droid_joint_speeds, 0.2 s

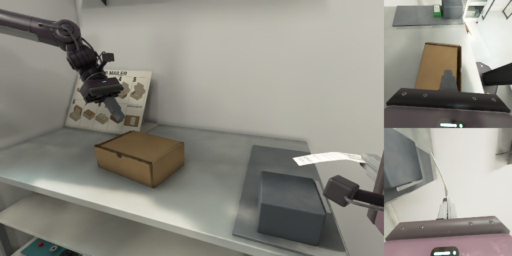R joints -24 74 -51 76 70 16 -3, 387 -526 957, 99 11 -11, 11 1 99, 0. L joints 53 45 -76 93 -55 8 32, 449 56 947, -6 -64 -76, -99 10 0, 0. Torso joints 861. Base. Camera -14 -390 1123, 86 39 -33, 42 -91 0

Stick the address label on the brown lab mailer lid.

[0.00, 0.00, 0.00, 0.00, 0.00, 0.00, 0.00, 1.00, 0.00, 0.00, 0.00, 0.00, 0.00, 0.00, 0.00, 0.99, 0.000, 0.000, 0.000, 0.00]
